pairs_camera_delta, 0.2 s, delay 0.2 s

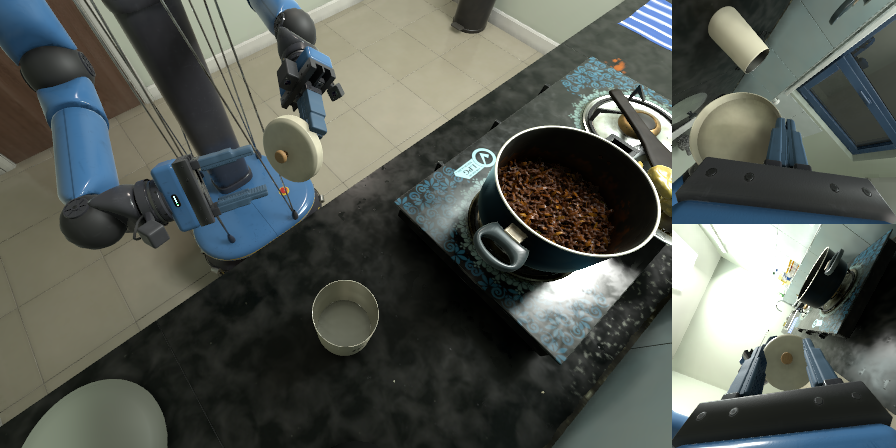R -123 -76 479, 93 -33 14, 24 87 43, 52. L -33 -150 511, 19 90 -39, 60 -42 -68, 1. Camera 1510, -1 -46 -89

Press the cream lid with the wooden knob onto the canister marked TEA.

R: position x=+29 y=-23 z=+25 rotation rx=+0.4 ry=+1.3 rz=+0.8 | L: position x=+0 y=-1 z=+0 rotation rx=-0.1 ry=+0.0 rz=+0.0 grip=-1
